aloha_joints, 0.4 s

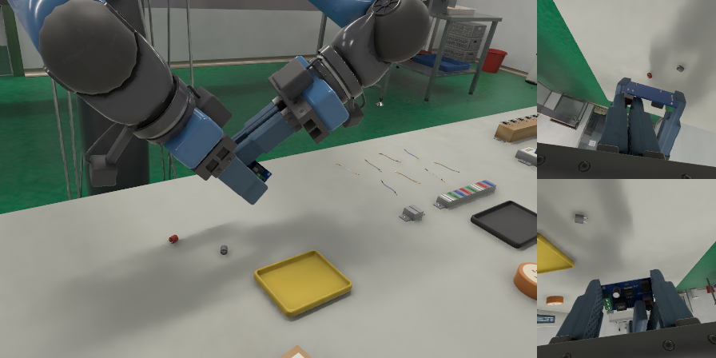R joints -3 21 59 46 -81 -95, 554 -37 77, 0 71 -71, -100 0 0, 54. L joints -10 31 48 46 -91 -92, 536 -23 106, -27 -68 -68, 96 -19 -19, 7. Torso joints 845. Camera 937 -281 328, -70 53 -48, 55 83 11
[-0.166, 0.541, 0.831, 0.802, -1.582, -1.598, 0.08, -0.044, 0.375, 1.029, 0.795, -1.421, -1.658, 0.57, 0.845]

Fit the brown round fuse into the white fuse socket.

[-0.166, 0.542, 0.827, 0.801, -1.581, -1.599, 0.19, -0.045, 0.375, 1.029, 0.793, -1.420, -1.657, 0.47, 0.845]
